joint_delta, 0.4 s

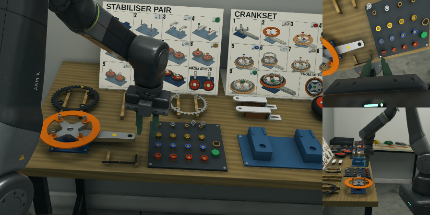R joints 37 32 99 0 50 -20, 362 -310 97, 0 0 -100, -29 -96 0, 28. Torso joints 478. Base. Camera -441 -231 737, 81 -11 -57, -10 -99 5

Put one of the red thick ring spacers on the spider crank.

R538552484499464360500 B500500500
